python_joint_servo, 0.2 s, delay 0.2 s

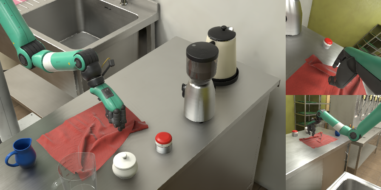R joints -2 30 84 -7 -78 11, 803 18 958, 0 0 -100, 98 -18 0, 20, tips 21 30 153, 22 87 155, 9 54 93. Camera 1729 -768 2027, -55 56 -61, 73 68 -4
arm.servo_j([-0.032, 0.530, 1.464, -0.129, -1.357, 0.196])
arm.gripper.move(0.020)
arm.move_thumb(0.021, 0.030, 0.153)
arm.move_index(0.022, 0.087, 0.155)
arm.move_middle(0.009, 0.054, 0.093)

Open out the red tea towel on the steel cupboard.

arm.servo_j([-0.026, 0.515, 1.405, -0.043, -1.274, 0.065])
arm.gripper.move(0.021)
arm.move_thumb(0.021, 0.029, 0.153)
arm.move_index(0.022, 0.086, 0.154)
